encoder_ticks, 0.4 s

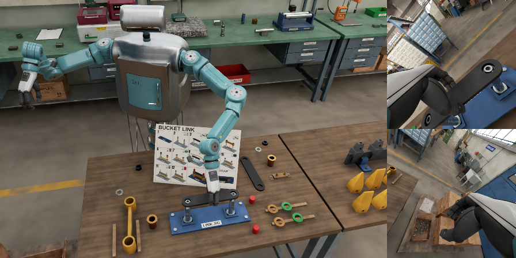R joints 70 49 -31 102 59 -101 27, 522 -318 434, 0 0 -100, 100 8 0, 36, tips 15 21 124, 23 72 125, 7 72 125. L joints 67 63 -81 79 46 -52 63, 547 496 153, -1 2 -100, -86 -51 0, 43, tips 16 -11 125, 24 -69 125, 7 -69 124. Torso joints 403. Base. Camera 1293 644 1118, -75 -23 -62, -31 95 2
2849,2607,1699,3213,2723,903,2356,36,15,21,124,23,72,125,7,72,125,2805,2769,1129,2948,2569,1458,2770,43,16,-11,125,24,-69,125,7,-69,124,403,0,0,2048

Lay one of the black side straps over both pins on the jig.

2848,2609,1700,3215,2724,903,2357,37,15,21,124,23,72,125,7,72,125,2786,2757,1128,2930,2555,1478,2781,28,19,-54,113,21,-46,117,6,-49,115,403,0,0,2048
